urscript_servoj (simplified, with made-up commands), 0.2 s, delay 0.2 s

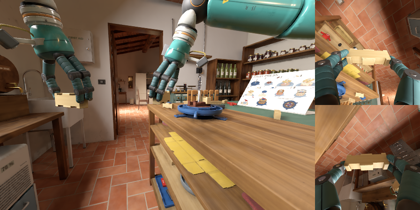R joints 99 67 -53 109 -88 82 101, 532 -122 134, 22 30 -93, -80 60 0, 91, tips 0 -56 146, 12 51 147, -12 51 147. L joints 127 67 -88 105 -77 74 119, 529 126 132, 17 -13 -98, 59 81 -1, 90, tips 0 56 146, 12 -51 147, -12 -51 147. Torso joints 402. Base. Head -14 8. Camera 190 -21 149, 96 -24 -14, -24 -97 0
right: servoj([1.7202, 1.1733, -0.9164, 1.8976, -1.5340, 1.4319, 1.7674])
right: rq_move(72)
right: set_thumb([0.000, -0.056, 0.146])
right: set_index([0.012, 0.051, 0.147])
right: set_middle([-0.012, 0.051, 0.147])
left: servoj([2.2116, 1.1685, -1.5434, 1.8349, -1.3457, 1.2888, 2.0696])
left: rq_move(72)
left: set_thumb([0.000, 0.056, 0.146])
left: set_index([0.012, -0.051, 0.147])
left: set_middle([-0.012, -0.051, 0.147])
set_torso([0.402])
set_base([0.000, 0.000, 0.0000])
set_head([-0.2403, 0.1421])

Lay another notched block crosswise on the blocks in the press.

right: servoj([1.7188, 1.1790, -0.9140, 1.9048, -1.5321, 1.4312, 1.7694])
right: rq_move(102)
right: set_thumb([0.000, -0.039, 0.146])
right: set_index([0.012, 0.037, 0.147])
right: set_middle([-0.012, 0.037, 0.147])
left: servoj([2.2147, 1.1693, -1.5428, 1.8418, -1.3470, 1.2892, 2.0766])
left: rq_move(103)
left: set_thumb([0.000, 0.038, 0.146])
left: set_index([0.012, -0.037, 0.147])
left: set_middle([-0.012, -0.037, 0.147])
set_base([0.042, 0.029, -0.0533])
